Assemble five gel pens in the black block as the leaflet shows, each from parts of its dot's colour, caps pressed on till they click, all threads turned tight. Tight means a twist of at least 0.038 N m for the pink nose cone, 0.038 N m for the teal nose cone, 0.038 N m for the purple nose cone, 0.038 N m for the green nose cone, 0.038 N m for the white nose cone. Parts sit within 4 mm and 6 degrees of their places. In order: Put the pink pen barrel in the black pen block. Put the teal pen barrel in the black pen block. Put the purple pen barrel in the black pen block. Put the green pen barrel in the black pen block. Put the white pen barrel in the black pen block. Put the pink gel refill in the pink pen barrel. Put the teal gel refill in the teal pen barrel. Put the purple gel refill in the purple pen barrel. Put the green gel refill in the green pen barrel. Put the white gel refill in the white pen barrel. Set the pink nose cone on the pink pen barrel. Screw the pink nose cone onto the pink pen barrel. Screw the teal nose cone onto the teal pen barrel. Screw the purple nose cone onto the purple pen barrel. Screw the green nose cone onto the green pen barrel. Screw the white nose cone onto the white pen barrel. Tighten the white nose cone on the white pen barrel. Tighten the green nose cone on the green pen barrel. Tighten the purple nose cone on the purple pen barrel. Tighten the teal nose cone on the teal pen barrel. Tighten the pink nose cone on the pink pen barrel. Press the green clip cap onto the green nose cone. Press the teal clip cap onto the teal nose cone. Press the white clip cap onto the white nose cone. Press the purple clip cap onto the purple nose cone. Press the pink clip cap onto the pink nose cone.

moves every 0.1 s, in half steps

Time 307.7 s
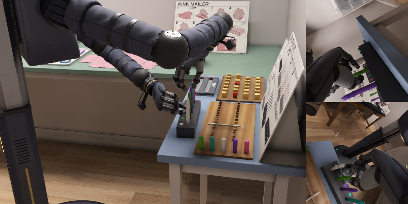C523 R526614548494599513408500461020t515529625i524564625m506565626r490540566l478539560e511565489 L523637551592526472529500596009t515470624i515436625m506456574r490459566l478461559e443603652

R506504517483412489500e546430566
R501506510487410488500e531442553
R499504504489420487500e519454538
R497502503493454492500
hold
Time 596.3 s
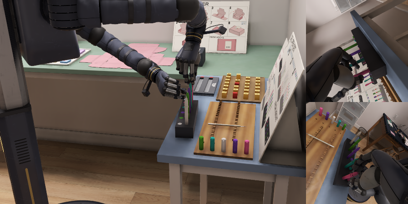C523 R533622583500600500457500410020t515529625i524564625m507564625r490540566l479539559e522548537 L527637584593526473528500596008t515470624i515436625m506457574r490460566l479461559e436597672

L506502500
L508502499
L509502497
L509502497
L508502499
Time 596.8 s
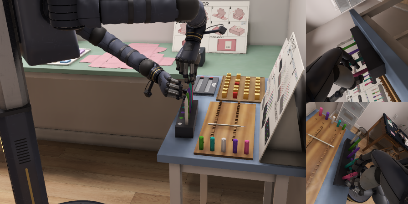C523 R533622583500600500457500410020t515529625i524564625m507564625r490540566l479539559e522548537 L529638584593526473528500596008t515470624i515436625m506457574r490460566l479461559e437597671

L508502499
L508502499
L506500498
L503500497
hold
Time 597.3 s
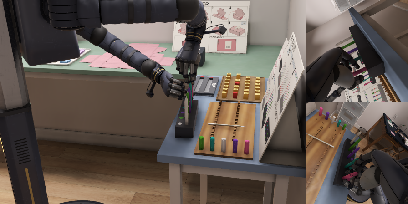C523 R533622583500600500457500410020t515529625i524564625m507564625r490540566l479539559e522548537 L531638583593526473528500596008t515470624i515436625m506457574r490460566l479461559e438597669

hold
Lt500497500i500504500
Lt500496500i500505500
Li501506500
Lt500497501i501505500
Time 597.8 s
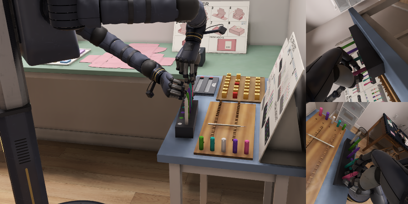C523 R533622583500600500457500410020t515529625i524564625m507564625r490540566l479539559e522548537 L531638583593526473528500596002t515466624i516441626m506457574r490460566l479461559e438597669

Lt500497501
Lt500496500
Lt501495498i501506498
Lt501488496i502514495m501500497r500500497l500500498
Lt502485494i503517493
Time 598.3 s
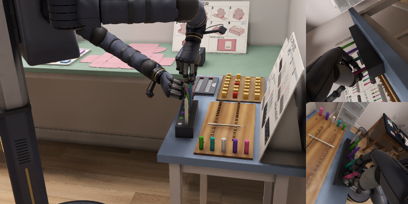C523 R533622583500600500457500410020t515529625i524564625m507564625r490540566l479539559e522548537 L531638583593526473528500596000t515464624i516444625m506457573r490460565l479461558e438597669

L498500501i503516493m500500497r500500497l501500497
Lt501485494i502516493m500500497r500500497
L496500501t501485494m500500497r500500497l501499497
Lt502481492i503520491m500500497r500500497
Lt502480492m500500497r500500497l500500498
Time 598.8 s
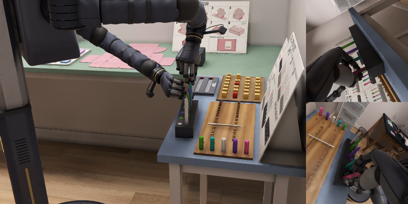C523 R533622583500600500457500410020t515529625i524564625m507564625r490540566l479539559e522548537 L531638583593526473528500596000t515463623i516445625m506457568r490460560l479460554e438597669

Lm500500497r500500497l500500498
Lm500500497l500500498
hold
Lt502485495i503515494m500500498r500499499
Lt501495498i501505498m500500501r500499500
Lt500501500i499499500r500500501l500500501
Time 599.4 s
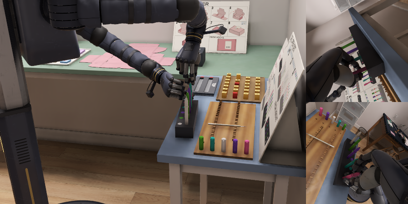C523 R533622583500600500457500410020t515529625i524564625m507564625r490540566l479539559e522548537 L531638583593526473528500596000t516463624i518445625m506456565r491459558l479460552e438597669

Lt500502500i499498500
Lt500503500i499498500
Lt500504500i500497500
hold
Lt500501500i499497500
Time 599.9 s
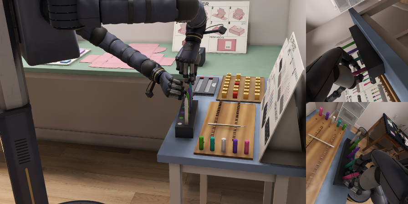C523 R533622583500600500457500410020t515529625i524564625m507564625r490540566l479539559e522548537 L530638583593526473528500596005t515468624i517440625m506456566r491460559l479460553e438597669

Lt500501500i499497500m500501503r500500502l500500502
Li499497500m500500505
Lm500500505r499499504l500499504
Lt500501501m500499505r499500504l500500503
Lm500500502r500500504
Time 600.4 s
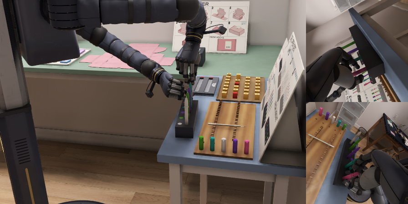C523 R533622583500600500457500410020t515529625i524564625m507564625r490540566l479539559e522548537 L530638583593526473528500596008t515470624i516437625m507457572r490459563l478460557e438597669

Lm500500502r500500502l500500502
Lr500500502l500500501
Ll500500501
L497500499
L492498501l501501501
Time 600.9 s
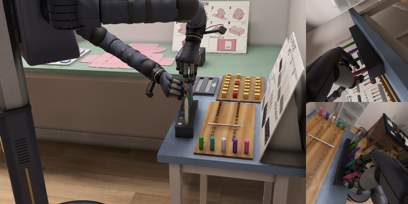C523 R533622583500600500457500410020t515529625i524564625m507564625r490540566l479539559e522548537 L530638583593526473528500596008t515470625i516437625m507457574r490460566l478460559e438597669

L487496505
L483496506
L485496505
L491498503
hold
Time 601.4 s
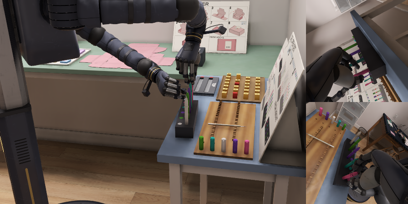C523 R533622583500600500457500410020t515529625i524564625m507564625r490540566l479539559e522548537 L527637584593526473528500596008t515470625i516437625m507457574r490460566l479461559e435597672

hold
hold
L502500499
L506500498
L508500497
L509502497
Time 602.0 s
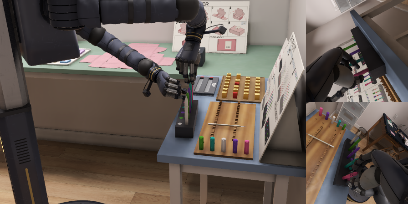C523 R533622583500600500457500410020t515529625i524564625m507564625r490540566l479539559e522548537 L528637584593526473528500596008t515470625i516437625m507457574r490460566l479461559e436597672

L509502497
L509502497
L509502497
L508502499
L506500498
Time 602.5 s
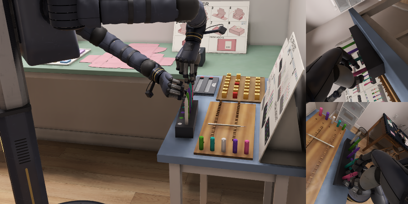C523 R533622583500600500457500410020t515529625i524564625m507564625r490540566l479539559e522548537 L530638584593526473528500596008t515470625i516437625m507457574r490460566l479461560e438597669

hold
hold
L500500500t500495500i500504500
Lt500494500i500505500
Lt500494500i500505500
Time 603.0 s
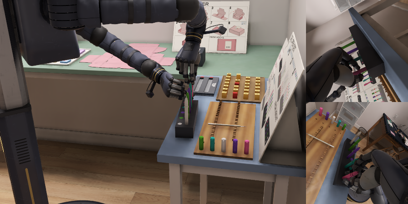C523 R533622583500600500457500410020t515529625i524564625m507564625r490540566l479539559e522548537 L531638583593526473528500596002t515466625i516440626m507457574r490460566l479461559e438597669

Lt500498499i500502499
Lt500492497i501508497r500500499l500500499
Lt502484494i503516494m500500497r500500497l500500497
Lt502477491i504521491
L498500501m500500497r500500497
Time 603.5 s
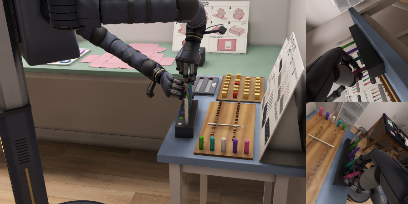C523 R533622583500600500457500410020t515529625i524564625m507564625r490540566l479539559e522548537 L531638583593526473528500596000t515462624i516444624m507457571r490460563l479461557e438597669

Lm500500497r500500497l501499498
L494500500t502480492m500500497l501499498
Lm500500497r500500497l501499498
L494500500m500500497r500500497l500500498
hold
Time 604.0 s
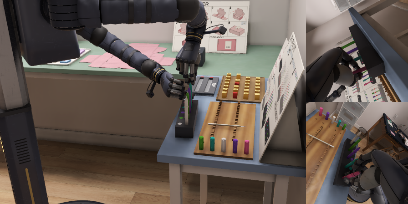C523 R533622583500600500457500410020t515529625i524564625m507564625r490540566l479539559e522548537 L531638583593526473528500596000t515462624i516444624m507456567r490460559l479460554e438597669

Lt503480492m500500497r500499497l500500498
hold
Lt502485494i502514494
Lt501495498i501505498m500500501r500501501
Lt500501500i500499500l500500501
Lt500502500i500498500
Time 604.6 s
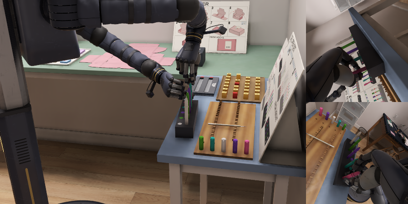C523 R533622583500600500457500410020t515529625i524564625m507564625r490540566l479539559e522548537 L531638583593526473528500596000t515463624i516443625m507456566r490460558l479460552e438597669

Lt500503500i500497500
Lt500503500i500497500
hold
Li499500500
Lt500502500i499499500m500501503r500500503l501501502
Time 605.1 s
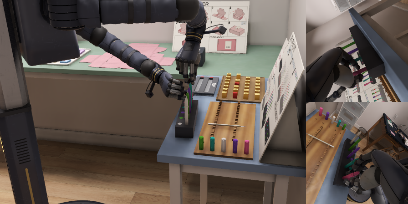C523 R533622583500600500457500410020t515529625i524564625m507564625r490540566l479539559e522548537 L530638583593526473528500596004t515467624i516439625m507456566r490460559l478460553e438597669

Lt500503500i499498500m500502504r500500504l500501504
Lm500502504r500501503
Lm499500502r500500502l500500503
Li500499500m499500502r500500502
Li500499501m500500502l501500502
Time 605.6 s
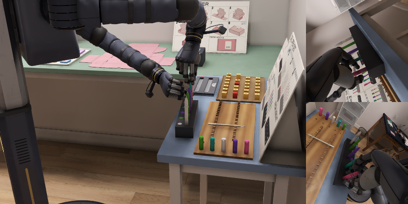C523 R533622583500600500457500410020t515529625i524564625m507564625r490540566l479539559e522548537 L530638583593526473528500596007t515470624i515437625m506458571r490461563l479461558e438597669

Lm500500502r500500502
L492498503m500499502
L486496503r500499501l500500501
L485496505r500499501
L485496505m500499501
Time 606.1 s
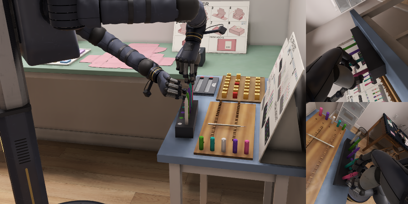C523 R533622583500600500457500410020t515529625i524564625m507564625r490540566l479539559e522548537 L528637584593526473528500596008t515470624i515436626m506457573r491460565l479461560e436597671

Lm500499501
hold
L500500500
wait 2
L502500499
L506502500
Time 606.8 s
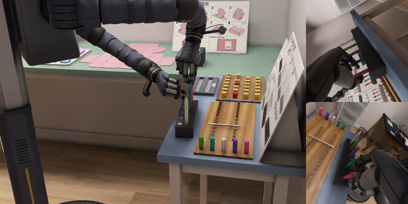C523 R533622583500600500457500410020t515529625i524564625m507564625r490540566l479539559e522548537 L527637584593526473528500596008t515470624i515436626m506457574r490460566l479461560e436597672

L510502499
L512502498
L512502498
L509502497
L508502497500498500500
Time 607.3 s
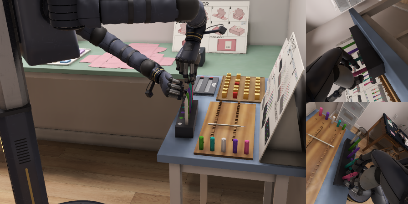C523 R533622583500600500457500410020t515529625i524564625m507564625r490540566l479539559e522548537 L530638584593526473528500596008t515470624i515436626m506457574r490460566l479461560e437597670

hold
hold
L500500500t500497501i500506500
hold
Lt500496500i501507499
Lt500494500
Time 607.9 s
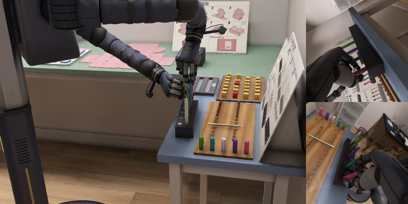C523 R533622583500600500457500410020t515529625i524564625m507564625r490540566l479539559e522548537 L531638584593526474527500596003t515467625i516442626m506456574r490460566l479461560e438597669

Lt500494498i501507498
Lt501486495i502514495m500500497r500500498l500500498
Lt503480492i504521491r500500497
Lt502479491i504522490m500500497l501500497
Lm500500497r500500497l501499497
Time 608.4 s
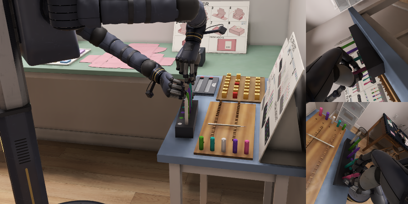C523 R533622583500600500457500410020t515529625i524564625m507564625r490540566l479539559e522548537 L531638583593526474527500596000t515463624i516445625m506456571r491460563l479461558e438597669

Lt502480492m500500497r500500497
L494500500m500500497l500500498
Lm500500497r499500497l500500498
hold
Lm500500497r500499497l500499498
hold
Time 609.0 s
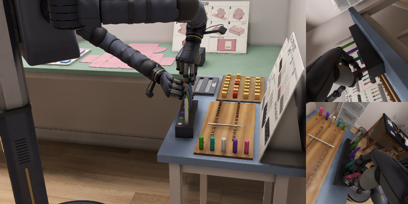C523 R533622583500600500457500410020t515529625i524564625m507564625r490540566l479539559e522548537 L531638583593526474527500596000t515463624i517445625m506456565r490459558l479460553e438597669

Lt503481493i503520491m500500497r500499498l500499498
hold
hold
R492498503 Li504519492m500499499r500498499l500499499
R487496505502500499500t500506499i500496500m500497500e501490502
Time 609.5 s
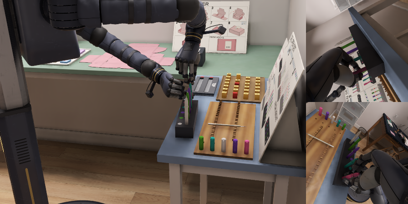C523 R532622584500600500457500410019t515529625i524564625m507564625r490540566l479539559e522548537 L531638583593526474527500596000t515464624i516445625m507456563r490458556l478458551e438597669

R489498504i500495500m500496500e501492502
Rt500506500i500495500m500496501 Lt502483493i503517492
Rt500504500i500495500m500496500 Lt502484494i503516493
Rt500503500i500495500m500495500 Lt502485495
Rt500501500i500495500m500494500 Lt502484494
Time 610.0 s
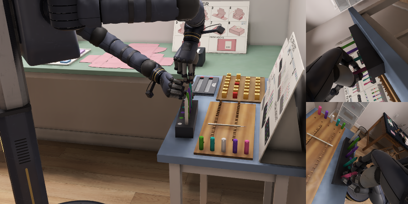C523 R531622584501600501457501410006t515536625i524556626m507557625r490540566l479539559e522547538 L531638583593526474527500596000t515464624i516445625m507455563r490457556l478458551e438597669

Rt500499500i500494500 Lt502483494
Rt500501500m499499500
Rt501507498i499499499m499499499
Rt501512496i499499498m499497497r500500497l500500498
R500498500500508500500t501510497
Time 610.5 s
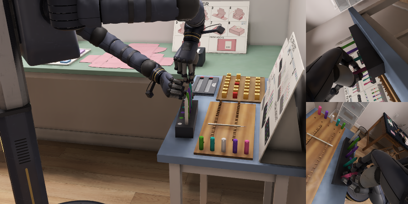C523 R531622584501600501456501410002t515538624i524554625m506556625r490540564l479539558e522547537 L531638583593526474527500596000t515464624i516445625m507455563r490457556l478458551e438597669

R498498501501546502500i499496499m500496498r500500497l501500497
R499498498501584502500t501507498r500500497
R499500498500602500500t501508498m500496499l501501498e503516459
R499500498500606500500t501509497i499495498r500500497l500500498
R500498500500606500500t501510497m500495498r500500497l500500498e500510434 L496500501
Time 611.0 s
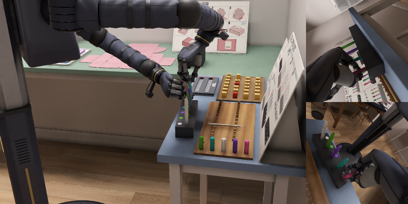C523 R531622584500600500404500472001t515538624i524554625m506555625r491540560l479540555e522551529 L531638583593526474527500596000t515464624i516445625m507455563r490457556l478458551e438598670

R498498501501604502500t501511497l500500498
R497500499503604501500i498495498r500501497l500501498e489500408
R497500499502606499500l500501498
R497500499502606499500l500501498e482490405
R497500499502604499500t502510496m500494497r499501499
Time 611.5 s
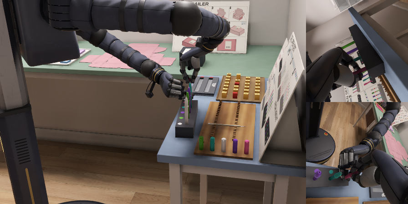C523 R531622583500600500425500566001t514539624i524554625m506555625r491541557l479541552e520551506 L531638583593525474527500596000t515464624i516446625m507455563r490457556l478458551e438598669

R497500499502604499500
R498500501502600499500e474470431
R496498499502582499500r500502499l500501499
R496498501502562499500e487462475
R499500503500554500500
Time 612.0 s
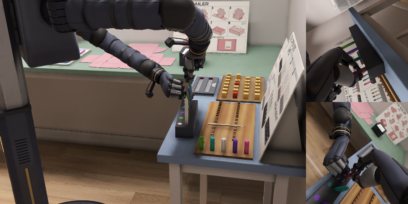C523 R531622583500600500493500600001t515539624i524554625m507555625r490543556l478542551e514543490 L531638583593526474527500596000t515464624i516446625m507455563r490457556l478458551e438598670

R498500501500552500500e498454501
R497498499500550500500t501507498i499496499m499496499
R496498499501548502500
R496500501501546502500l500500501
R499500503500546500500m500496498
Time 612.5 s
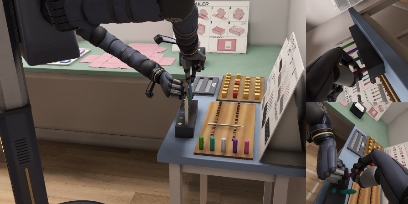C523 R530622583500600500538500592001t515538624i524554626m506555625r490543556l478542551e513537489 L531638583593526474527500596000t515464624i516446625m507455563r490457556l478458551e438597669

R501500502500552500500t501508497i499495498
R500500500500568500500t501510497m500495498
R500500500500582500500t501511497l501500500e514530529
R501500502500592500500
R501500504500600500500t501511496i498495498m500495497e531520576
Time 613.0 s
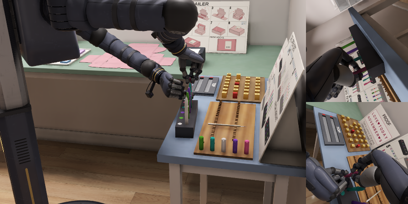C523 R530622583500600501590500543000t515539624i524553625m506555625r490543556l478542551e516546494 L531638583593526474527500596000t515464624i516445625m507455563r490457556l478458551e438598669

R499500504498606501500
R499500503498606501500
R499500503498606501500e520528595
R501500502498604501500t501508497i499496498m500495498
R499498503498570501500t501504499i500498499m500498499
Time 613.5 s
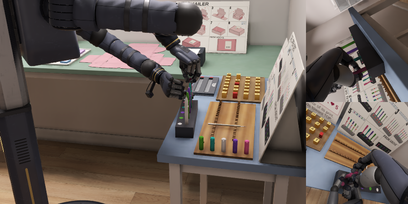C523 R531622584500600502587500451001t515539624i524553625m506555625r490543556l478542551e522553518 L531638583593526474527500596000t515464624i516445625m507455563r490457556l478458551e438598669

R498500501498528501500t500499500i500501500m500501500
Rt500498500i500502500m500502500
Rt500498500i500504500m500504500
Rt501497500i500505500m500505500
Rt501493500i500510500m500507500r500498504l500498502
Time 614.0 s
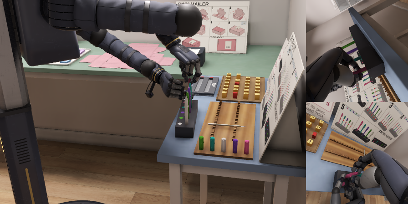C523 R531622584500600501584500446009t515534624i524558625m506560625r490543556l478542551e522555521 L531638583593526474527500596000t515464624i516445625m507455563r490457556l478458551e438598669

Rt501493500i500508500r500499503l500499503
R498498501t500496500r500498507l501498506
Rr500500504l500499504
R498500501500496500500r500500504
R498500501500464500500r500500502l500500502e500482475
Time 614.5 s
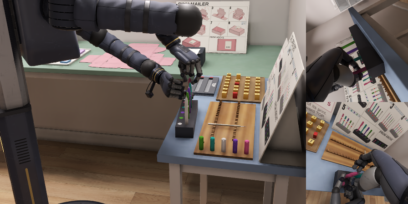C523 R531622584500600501586500450020t515529624i524565625m506564625r490542563l478540557e522555520 L531638583593526474527500596000t515463624i516445625m507455563r490457556l478458551e438598669

R500500500500422500500r500500502
R499498496500400500500
R497498497500394500500r500499501l501500501e480472405 L496500501501500502500
R497498499500394500500m501500500r500499501 L496500501
R497498499502394499500e469472411
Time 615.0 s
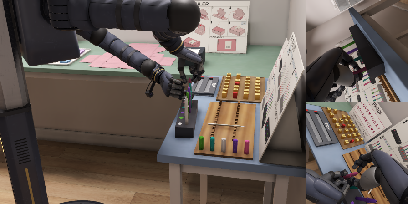C523 R530622584499600499591501541019t515530624i524565625m506564625r490541565l479540559e518547500 L531638583593526474527500596000t515463624i516445625m507455563r490457556l478458551e438597670

R497500499502400499500r500499501l500499501
R499498498502406499500r500500501e478466455 Lt503484494e497500503
R500498500502420499500e488454479
R503498501502440499500
R501498502502452499500
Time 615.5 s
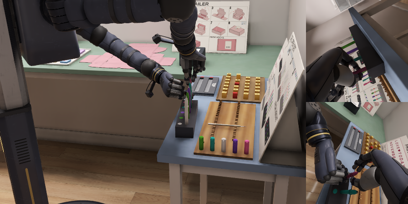C523 R530622583500600500539500592019t515530624i524565625m507564625r490540566l479539560e514537490 L531638583593526474527500596000t515464624i516445625m507455563r490457556l478458551e438597669

R500498500501458502500
R502498499500458500500e502482512
R502498499499456498500e501518496
R500500500500454500500
R499500498500452500500
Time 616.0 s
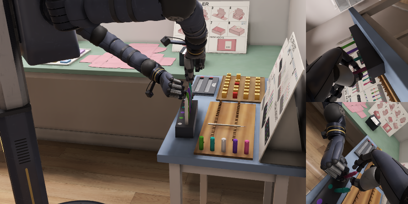C523 R531622583500600500499500600019t515530624i524565625m507564625r490540566l479539560e514537491 L531638583593526474527500596000t515464624i516446625m507455563r490457556l478458551e438597669

R498500501500450500500
R498498501500446500500
R498500501500426500500
R500500500500408500500
R499500503500398500500e526524574
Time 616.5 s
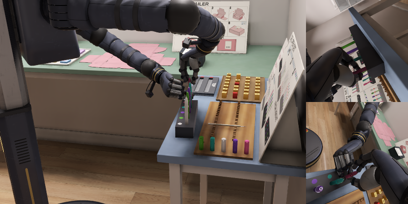C523 R531622583500600500435500576019t515530624i524565625m507564625r490540566l479539560e517547498 L531638583593526474527500596000t515463624i516446625m507455563r490457556l478458551e438597669

R499500504500394500500
R499500504500394500500e523508598
R500500500499394498500
R500498500499394498500i500501501e511498593
R501500502497394499500i500500501
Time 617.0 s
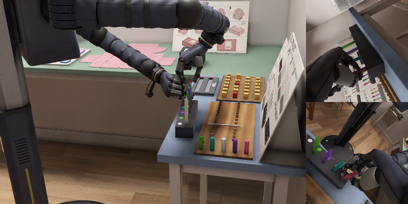C523 R531622584499600502401499486020t515530624i524565625m507564625r490540566l479539560e522550522 L531638583593526474527500596000t515463624i516445625m507455563r490457556l478458551e438597670

R501500502497394497500e500486578
R500500500499394496500
R500500500499394496500m500501501
R500502500499400496500e497480535
R500500500499438496500
